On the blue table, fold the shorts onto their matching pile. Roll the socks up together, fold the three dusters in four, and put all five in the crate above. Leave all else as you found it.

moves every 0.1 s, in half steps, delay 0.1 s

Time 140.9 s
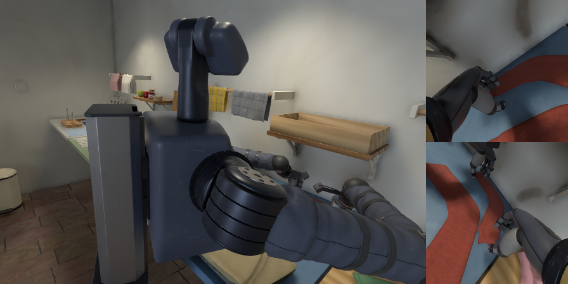C515 R623618442503600508534491594042t515518624i521575626m504576625r488576622l472578609e597567337 L606620501517597517431524432038t515479624i521427625m504427625r488426622l472424609e504576505

hold
hold
hold
R504506509496498502500 L508504514495500504500
R507512521494496502500 L518506527492498508500
R509516527494494502500 L523508534489498509500
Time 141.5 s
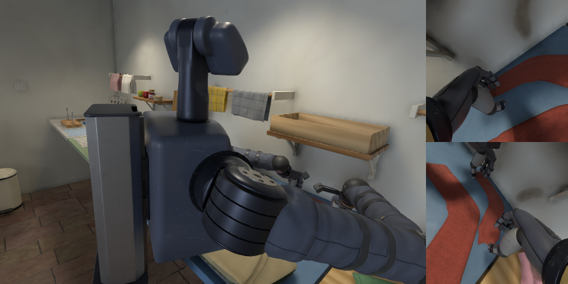C515 R624619443502600507533493594042t515518624i521575626m504576625r488576622l472578609e597567340 L607621503515598515430521432038t515479624i521427625m504427625r488426622l472424609e506576504

R509518527494494500500 L523510538489498509500
R508518525494494500500 L522512536489498511500
R507520521494494502500 L520514533488496512500
R505522517496494502500 L517520530489496511500
R504524514496496502500 L515520526492496508500
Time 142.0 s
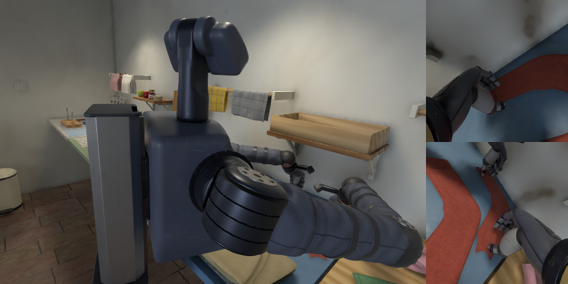C515 R626625449500600501528499596042t515518624i521575626m504576625r488576622l472578609e594568351 L613625512504600504431506428038t515479624i521427625m504427625r488426622l472424609e514574502

R503518507 L511516517493498505500
R502512504 L506510510495498504500
R498506501499500498500
L500500500
R500498500
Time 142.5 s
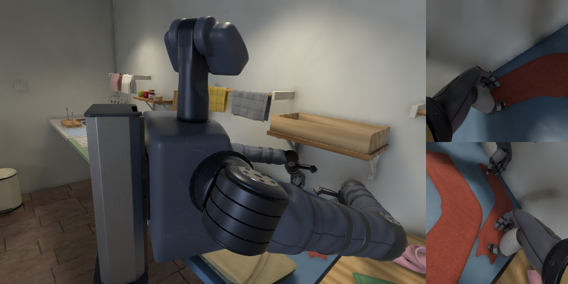C515 R626629451500600499526501597042t515518624i521575626m504576625r488576622l472578609e593569354 L615628515500600499432500427038t515479624i521427625m504427625r488426622l472424609e517574500

hold
R500500500
R500502500 L500502500
R500504500
R500506500 L500502500
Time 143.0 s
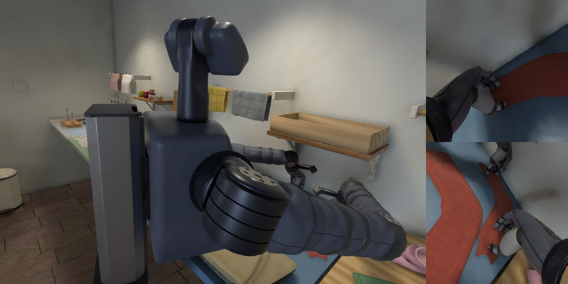C515 R626629451500600499526501597042t515518624i521575626m504576625r488576622l472578609e593569354 L615629516500600500432500427038t515479624i521427625m504427625r488426622l472424609e517575500

R499506498 L500504500
R499506498
R500506500
R500506500 L500502500
R500506500
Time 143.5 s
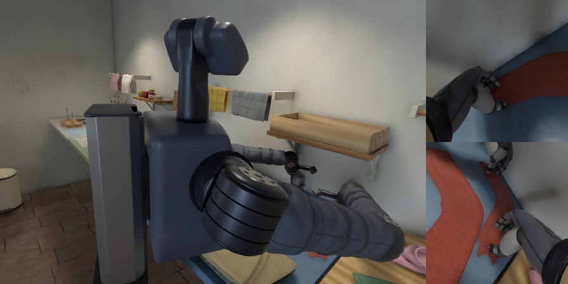C515 R626630451500600500526500596041t515518624i521575626m504575625r488576622l472578609e592570355 L615629516500600500432500427038t515479624i521427625m504427625r488426622l472424609e517575500

R499508498 L500504500
Ri501501500
hold
L500502500
Rt501500500i500502500
L500502500
hold
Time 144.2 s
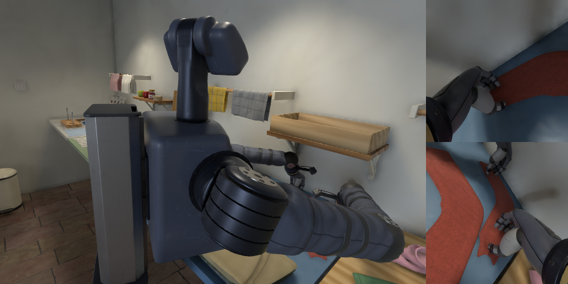C515 R626630451501600500526500596042t515518624i521575625m504575625r488576622l472578609e592570355 L615630515500600500432500427038t515479624i521427625m504427625r488426622l472424609e517575500

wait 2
Rm500501500
hold
Rt500504500i500496500m500496500r500495500l500495500 Lt500496500i500504500m500504500r500505500l501505500
L503504501
R500508500t500504500i500496500r500494500l500495500 Li500504500r500505500l500505500
Rt500504500i500496500m500496500r500494500l500495500 L500504500t500497500i500504500m500504500r500505500l500505500
Rt500504500i500496500m500496500r500494500l500495500 Lt500497500i500504500r500505500l500505500
Rt500504500i500496500m500496500r500494500l501495500 L500506500i500504500m500504500r500505500l500505500
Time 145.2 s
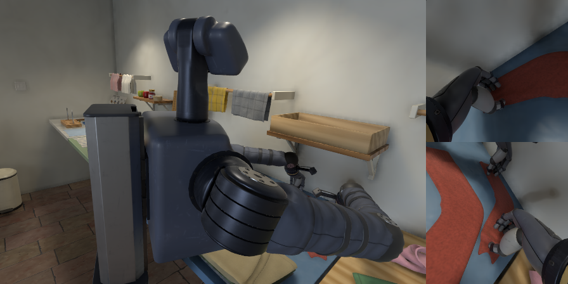C515 R626630451500600500526500597034t515522624i521571625m504571625r488568622l472571609e592570355 L615630516501600500432500427029t515475624i521431625m504432625r488433622l472431609e517575499

Rt500504500i500496500m500496500r500494500l501495500 Lt499497500i500504500m500504500r500505500l500505500
R501510497t500504500i500496500m500496500r500494500l500495500 Lt499496500i500504500r500505500l500505500
Rt500505500i500496500m500496500r500494500l500495500 Li500504500m500504500r500505500l500506500
Rt500505500i500496500m500496500r500494500l500495500 Lt500496500i500505500m500504500r500505500l500506500
Rt500505500i500496500m500495500r500494500l500495500 L500508500t500496500i500505500r500505500l500506500
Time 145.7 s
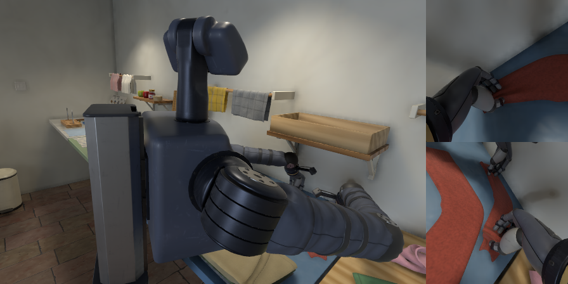C515 R626630451500600500526500597023t515527624i521565625m504565625r488559622l472563609e592570355 L615630516501600500432500427019t515471624i521437625m504438625r488441622l472439609e517575499

Rt500505500i500496500r500494500l500495500 Lt500496500i500505500m500504500r500505500l500506500
R501508497t500505500i500495500m500495500r500494499l500495500 Lt500496500i500505500m500504501r500506500l500506500
Rt500505500i500495500m500495500r500494499l500495500 Lt500495500i500505500m500504501r500506500l500506500
Rt501506500i500495500m500495500r500494500l500495500 Lt500495500i500505500m500504500r500506500l501505500
R502510499t501506500i500495500m500495500l500495500 Lt500494500i500505500m500505500r500505500
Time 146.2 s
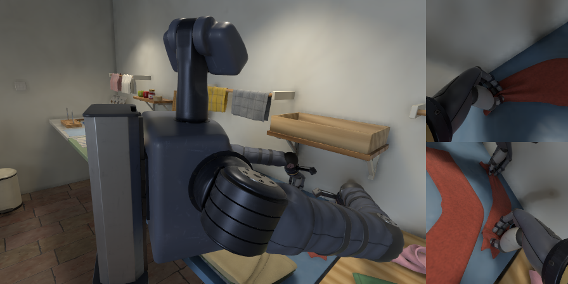C515 R626630451500600500526500597012t514532625i521559625m504560625r488551621l472556609e592570355 L615630516501600500432500427009t515467625i521443626m504443625r487448622l472448610e517575499

Rt501506500i500495500m500495500l500495500 L500506500t500494500i500506500m500505500
R501510497t500506500i500495500m500495500l501496500 Lt500493499i500506499m500505500
Rt500507500i500494500m500494500 Lt500492499i500507498m500506499
Rt500508499i500494499m500494499 Lt500496499m500506499
Rt500505499i500493498m500493499l500499500 Lt501484495i499508497m500504498
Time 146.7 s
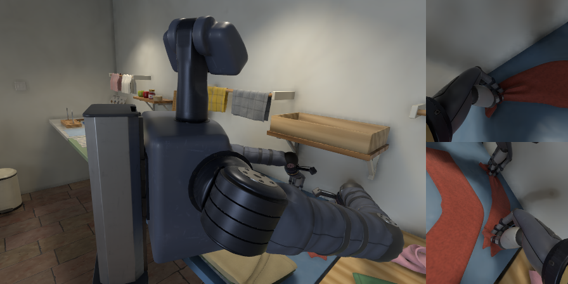C515 R626630451500600500526500597001t515538626i521553626m504554626r488547622l473549609e592570355 L615630515501600500432500427001t515464626i522448626m504449626r487453622l473451610e517575499

Rt501510497m500496498 Lt502471488i498515494m501507496
R503510497t502524491i499487495m501493496 Lt504461480i497521490m501509494
Rt504536483i498481492m501491494 Lt504462481
Rt505539480i498479490m501489494 Lt504462481
Lt505462481m501510495
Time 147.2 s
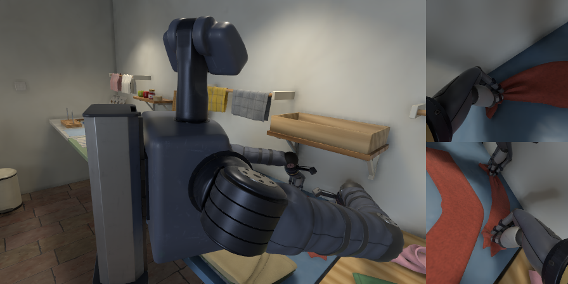C515 R626630451500600500526500597000t515538626i521552626m504553626r488547622l472549609e592570355 L615630515501600500432500427000t514463625i522449626m504450625r487453622l473451610e517575499

Ri498479490 Li497521490
hold
hold
R502512499
hold
R501510497
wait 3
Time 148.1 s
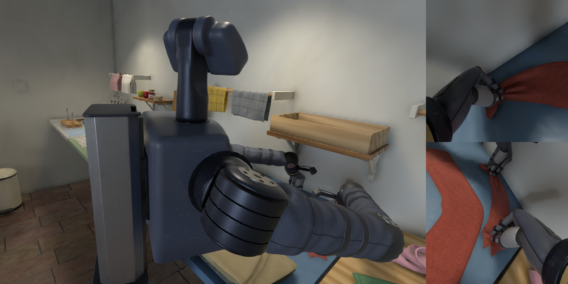C515 R626630451501600500526500597000t515539625i522552626m504553626r488547622l472549609e592570355 L615630515501600500432500427000t515462625i522449626m505450626r487453622l473451610e517575499

R502512499
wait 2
R501506497 L498504501502500499500
R501500497501500502500 L498498501506500498500
R498490496503498501500 L496488500508500494500
R498480494504498498500 L492480497511500491500
R492470490504500498500 L486472488512500488500
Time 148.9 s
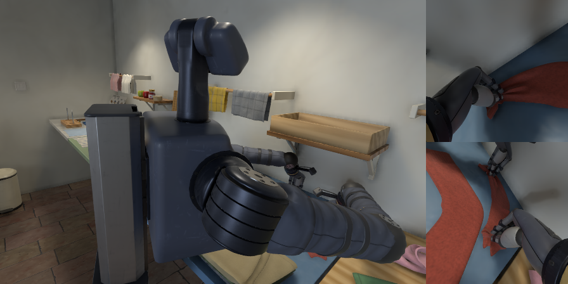C515 R626629451500600501525499597000t515539625i522552626m504553626r488547622l472549609e593570352 L614628515504600504432506427000t515462625i522449626m505450626r487453622l473451610e514576501

R485468485504500500500 L480466483514500488500
R478470479504498500500 L471468477512500488500
R474476474504496498500 L464474472511498489500
R471480471504496498500 L461480469511498491500
R467486468503496501500 L456484468510498492500
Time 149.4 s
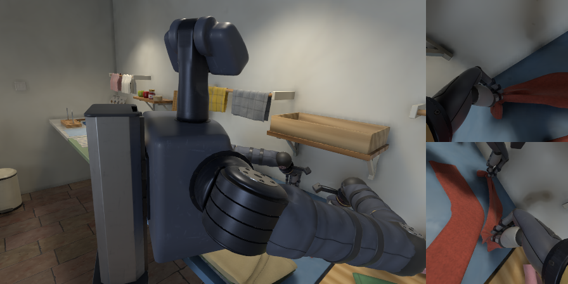C515 R621621446501600505524495597000t515539625i522553626m504552626r488547622l472549609e596569341 L608620510515598516434522428000t515462625i522449626m505450626r487453622l473451610e504576505

R465490469501496502500 L457488470503498497500
R466492471500496500500 L457490470499498503500e477492512
R468494470498496501500e505494465 L457494470495496504500e480490510
R468496470498496501500e504492468 L457496470495496504500
R466500471498496501500 L455500471494496507500
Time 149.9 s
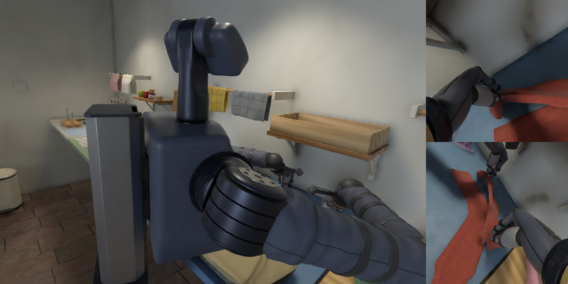C515 R611618437501600506520494598000t515539625i522553626m504552626r488547622l472549609e597568331 L596617501516597518436524427000t515462625i522449626m505450626r487453622l473451610e497575508

R465504469498496501500 L455504471492496508500
R467508468498496501500 L457508470492496508500
R468512470496494502500 L460512471492494508500
R469516474 L465514473490494508500
R474516479496496502500 L471516477490494508500
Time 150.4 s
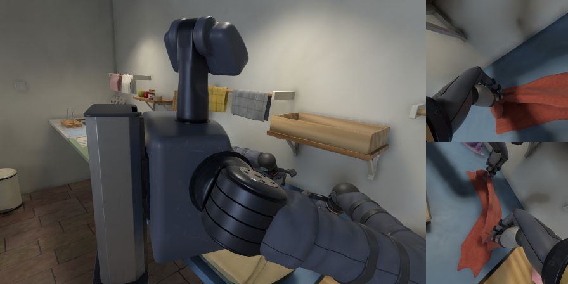C515 R602620429500600504516496599000t515539625i522553626m504552626r488547622l472549609e596570323 L584619493509599512439515422000t515462625i522449626m505450626r487453622l473451610e493576508

R478514483496496502500 L476516480490496508500
R485512485 L480514484492496506500
R488510488498498501500 L486512488495498504500
R491506493 L491508493497498503500
R494502496 L496504495
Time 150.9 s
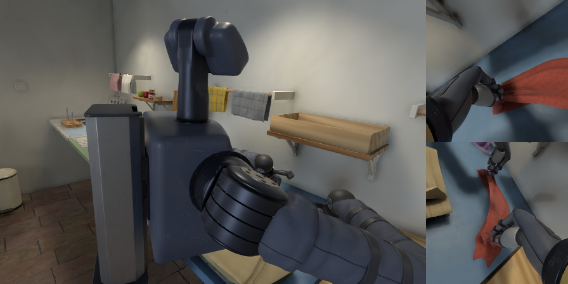C515 R597624425500600502514498599000t515539625i522553626m504552626r488547622l472549609e596571320 L578623488503600505441506420000t515462625i522449626m505450626r487453622l473451610e492577508

hold
R500500500
hold
hold
R501504502 L500504500498500501500
R503508501 L503508501
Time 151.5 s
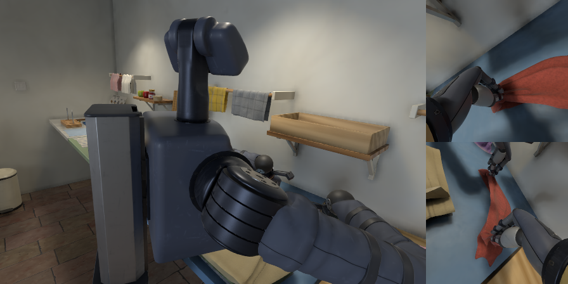C515 R597624424500600502514499599000t515539625i522553626m504552626r488547622l472549609e596571320 L578623488503600504441505419000t515462625i522449626m505450626r487453622l473451610e492577508

R503512503497500499500 L504512500497500503500
R503514503 L506516500497500503500
R503516503 L507516501496500502500
R503516503 L505514502496500502500
R503512503 L504512500
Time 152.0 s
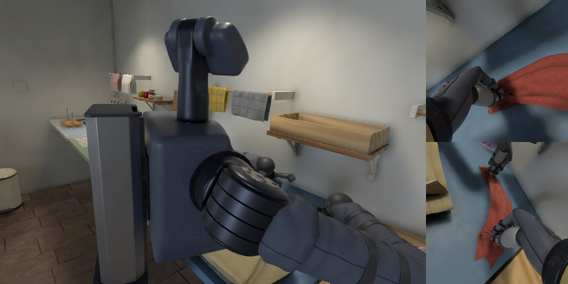C515 R598628425500600500513500599000t515539625i522553626m504552626r488547622l472549609e595573322 L579627488500600501441501419000t514462625i522449626m505450626r487453622l473451610e493579507

R503508501497502499500 L504510500498500501500
hold
R500502500500500500500
hold
hold
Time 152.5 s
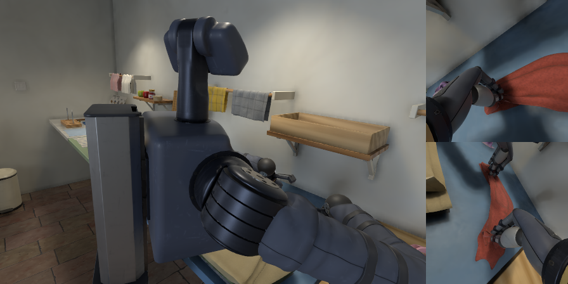C515 R598629426500600500514500599000t515539625i522553626m504552626r488547622l472549609e595573322 L580629488500600500441500419000t514462625i522449626m505450626r487453622l473451610e493579507

Rt504537481i497479490 Lt505463482
Rt503525489i498488495m501497497r499507501l499506501 Lt503475489i498510495m500502497r499493501l498495501
Rt501501497i499507499m500511499r499521502l498516501 Lt501499497i499492500m499490499r499479502l497483501
Rt500482499i499519499m500520500r499527501l499522500 Lt501516499i499484500m499479500r499474501l499475500
Rt500478500i500519500m500516500r500518500l501520499 Lt501521500i499481500r500482500l501481499
Rt500479500i500517499m500513500r501507498 Lt500520501i500483499m500485500r501493498
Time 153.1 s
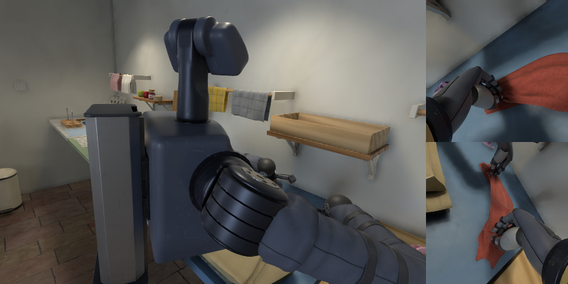C515 R598629426500600500514500599026t515528624i521567626m504569625r487571623l471569610e595573322 L580629488500600500441500419023t515472624i521436626m504432625r486429623l471429610e493579507

Rt500492500i500506500m500505500r501503498l501507499 Lt500508500i500491499m500494499r501497498l501495499
Rt500499500 Lm500498500
hold
hold
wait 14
R500488500 L499492498501504502500
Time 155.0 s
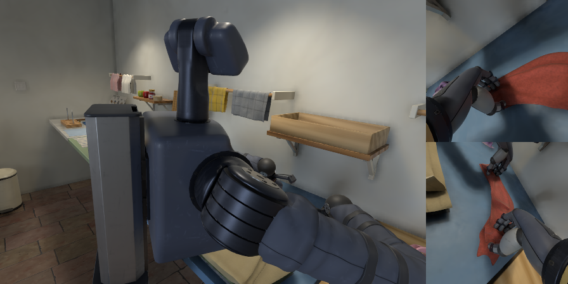C515 R598629426500600500514500599039t515520625i521573626m504574625r488574621l472576609e595573322 L580629488500600500441500419039t515480624i521427625m504427625r487426621l472424609e493579507

R499476498 L497480499501508502500e498482510
R502464490502500499500 L497468499500514500500
R504456479506500500500e505476472 L498462494499520498500
R505454465508502499500 L497462488501524497500
R509460453508502499500 L498464486501526497500
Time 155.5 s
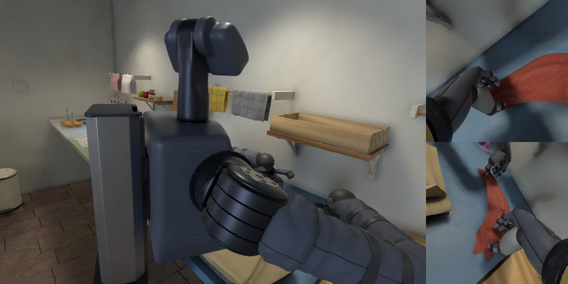C515 R599621423501600503514497599039t515520625i521573626m504574625r488574621l472576609e596569316 L579622487500600500431500427039t515480624i521427625m504427625r487426621l472424609e491574510

R510466446508502499500 L499468483502524499500
R511472443506502500500 L499472483501522497500
R513476443506502500500 L499474483501522497500
R513478443506502500500 L499476483501520497500
R510480446506500500500 L499478481501518497500
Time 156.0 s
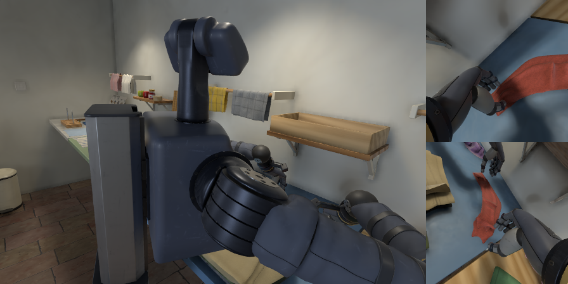C515 R602612408502599510516490598039t515520625i521573626m504574625r488574621l472576609e592565298 L579614483503600502417503444039t515480624i521427625m504427625r487426621l472424609e488570511

R510482450504500500500 L497482484502516499500
R508488462503502501500 L500488489502512499500
R505494476503502501500 L500492494499508498500
R502496490
hold
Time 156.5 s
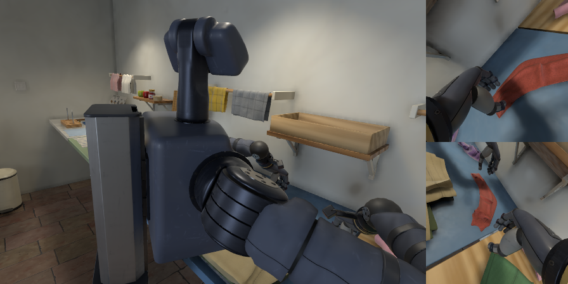C515 R604609398502599514517486597039t515520625i521573626m504574625r488574621l472576609e588562288 L579610479504600502411505455039t515480624i521427625m504427625r487426621l472424609e487568512

hold
L502500499
hold
R499500498
L498500501 B500500501
R501500497 L496500502 B500500503
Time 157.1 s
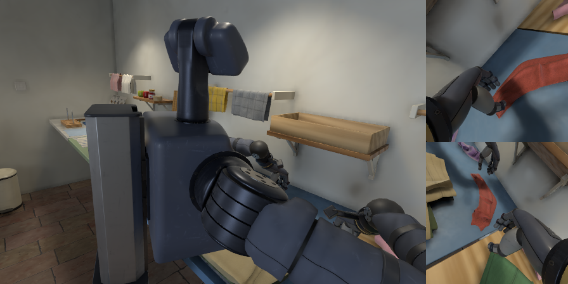C515 R604608397502599514517486597039t515520625i521573626m504574625r488574621l472576609e588562288 L579610479504600502411505454039t515480624i521427625m504427625r487426621l472424609e487568512

L495500504 B500500504
R501500497 B500500505
R500500494500502500500 L497500503500498500500 B500500506
R501500491 L497500503 B500500507
R502500490500502500500 L496498502 B500500508
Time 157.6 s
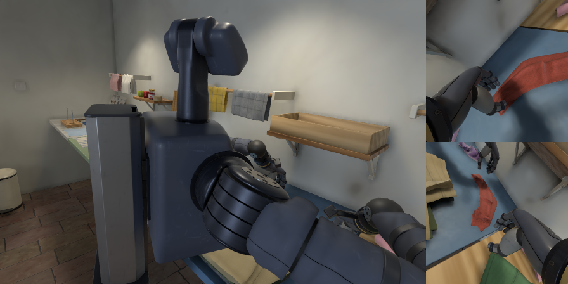C515 R604608398502599514516486598039t515520625i521573626m504574625r488574621l472576609e589562289 L576610482504600502412505452039t515480624i521427625m504427625r487426621l472424609e483568512

R502500488500502500500 L496498502 B500500508
R502500488500502500500 L497500503 B500500509
R501500487500504500500 L496500502 B500500510
R502500484500504500500 L494500502500498500500 B500500512
R504500483500504500500 L495500504 B500500512
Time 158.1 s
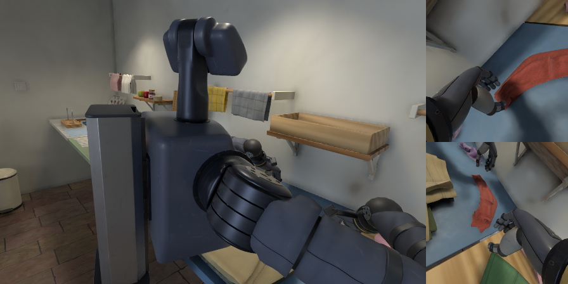C515 R604609399502599514516486598039t515520625i521573626m504574625r488574621l472576609e591561290 L572610486504600502414505449039t515480624i521427625m504427625r487426621l472424609e477567512

R503500481500504500500 L497500503 B500500513
R504500479499504498500 B500500514
R504500479500506500500e491486480 L498500501 B500500515
R503500477500506500500 L496500502 B500500515
R505498476500506500500 L496500502500498500500 B500500516
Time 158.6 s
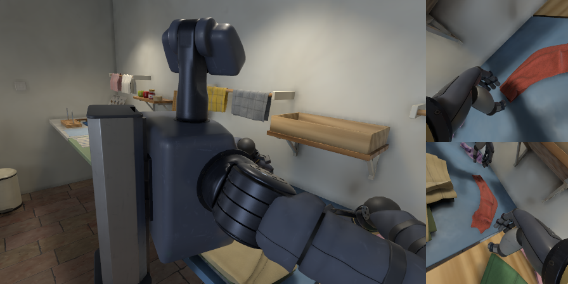C515 R604609400502599514515486598039t515520625i521573626m504574625r488574621l472576609e593559291 L565610491504600502417505444039t515480624i521427625m504427625r487426621l472424609e468567512

R504500474500506500500 L496500502 B500500517
R504500474500506500500 L496500502 B500500518
R505500472500506500500 L497498503 B500500518
R505500470500506500500 B500500519
R505500470500508500500 L498500501 B500500520
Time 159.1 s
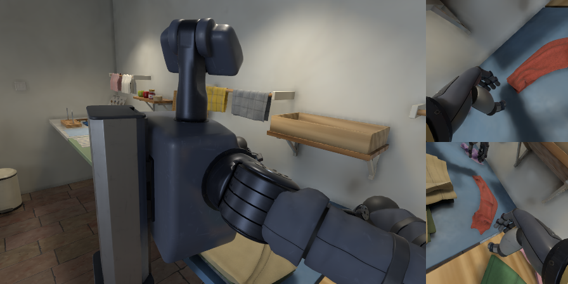C515 R604609401502599514514486598039t515520625i521573626m504574625r488574621l472576609e594557291 L556610497504600503422505438039t515480624i521427625m504427625r487426621l472424609e458567511

R507500469498508501500 L496500502 B500500520
R506500467498508501500 L496500502500498500500 B500500520
R505500465500508500500 B500500521
R507500465500508500500 L498500501 B500500522
R508500466500508500500 L496500502 B500500523
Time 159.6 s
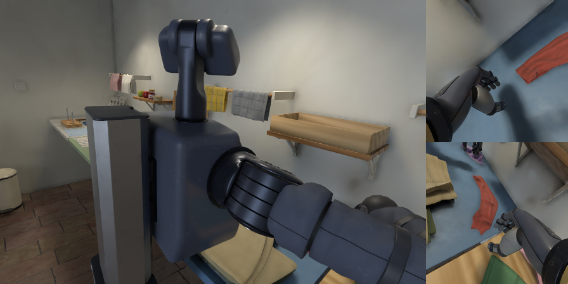C515 R603609402502599514514486598039t515520625i521573626m504574625r488574621l472576609e596554292 L546610502504600503428505431039t515480624i521427625m504427625r487426621l472424609e447566508

R507500465500508500500 L496500502 B500500523
R506500463500508500500 B500500523
R507500460500508500500 B500500523
R507500460500510500500 L498500501 B500500524
R508500462500510500500 B500500524
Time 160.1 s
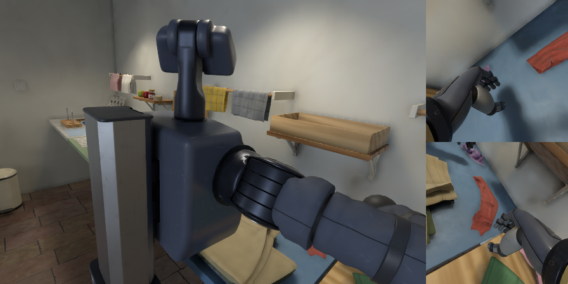C515 R603609402502599514513486598039t515520625i521573626m504574625r488574621l472576609e597549293 L533610508503600503434505425039t515480624i521427625m504427625r487426621l472424609e434566504

R508500462500510500500 L498500501 B500500524
R507500460500510500500 B500500525
R506500458498508501500 L498498501501498502500 B500500525
R506500458498508501500 B500500525
R507500460500510500500 L502500499500500500500 B500500524
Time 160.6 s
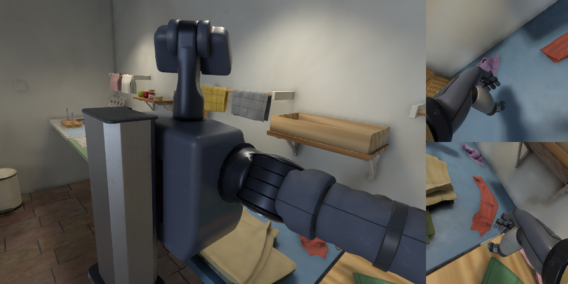C515 R603608403502599514513486598039t515520625i521573626m504574625r488574621l472576609e598543295 L520610512502600504442504419039t515480624i521427625m504427625r487426621l472424609e422566499

R509500459500510500500 B500500525
R509500459500510500500 L499500498 B500500525
R506500458500510500500 B500500525
R508500458500510500500 B500500524
R508500458500510500500 B500500524
